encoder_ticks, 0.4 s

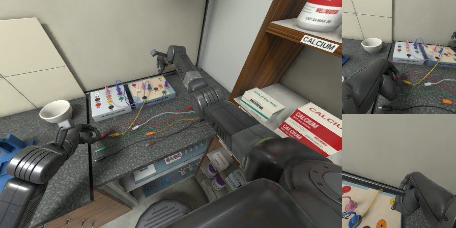R joints 71 8 -10 31 24 -49 6, 779 -231 110, 25 25 -93, 97 -12 23, 9, tips 17 30 107, 18 65 107, 7 44 74, -10 40 66, -21 39 59. L joints 18 34 -24 133 22 -78 81, 442 125 91, 26 -61 -75, -92 -39 -1, 0, tips 18 -39 106, 19 -51 107, 7 -44 68, -10 -41 61, -21 -40 55. Torso joints 341. Base. Camera 72 -29 531, 61 -25 -75, -37 -93 1
2852,2141,1937,2403,2319,1489,2112,9,17,30,107,18,65,107,7,44,74,-10,40,66,-21,39,59,2255,2434,1774,3556,2303,1164,2973,0,18,-39,106,19,-51,107,7,-44,68,-10,-41,61,-21,-40,55,341,0,0,2048

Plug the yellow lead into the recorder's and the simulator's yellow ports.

2879,2141,1920,2361,2390,1496,1876,9,17,30,107,17,65,107,7,44,74,-10,40,65,-21,39,59,2255,2434,1775,3556,2304,1164,2973,0,18,-41,105,20,-50,107,7,-44,69,-10,-41,61,-20,-40,56,341,0,0,2048
